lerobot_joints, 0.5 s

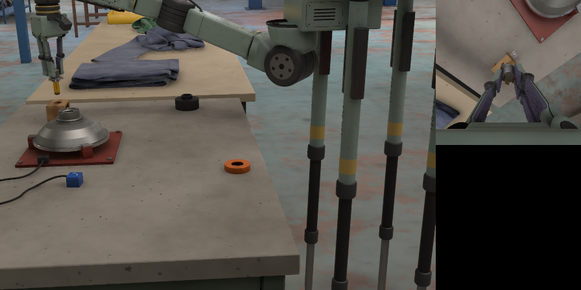R joints 38 108 -82 50 -81 107 -120, 857 -133 159, 0 0 -100, 72 70 0, 23. Torso joints 559. Base. Camera 584 1474 484, -10 -94 -33, -99 11 -2
{"j1.pos": 38.2, "j2.pos": 107.8, "j3.pos": -82.0, "j4.pos": 49.9, "j5.pos": -81.3, "j6.pos": 107.2, "j7.pos": -119.8, "grip.pos": 19, "t1.pos": 559.1, "forward.pos": 0.0, "left.pos": 0.0, "turn_left.pos": 0.0}

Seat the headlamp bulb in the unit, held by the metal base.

{"j1.pos": 36.0, "j2.pos": 111.6, "j3.pos": -81.3, "j4.pos": 57.9, "j5.pos": -75.6, "j6.pos": 108.2, "j7.pos": -63.1, "grip.pos": 0, "t1.pos": 559.1, "forward.pos": -0.2, "left.pos": 0.1, "turn_left.pos": 0.0}
